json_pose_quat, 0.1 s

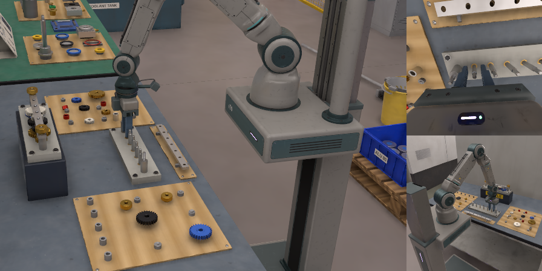R 486 -125 41, 0 0 -100, -5 100 0, 30. Base. Camera 768 1485 870, -28 -84 -46, -96 29 5
{"arm": {"position": [0.486, -0.125, 0.041], "rotation": [0.002, 0.024, -1.000, 0.001], "gripper": 0.030}, "base": [0.000, 0.000, 0.000]}

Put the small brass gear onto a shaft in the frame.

{"arm": {"position": [0.486, -0.125, 0.064]}}
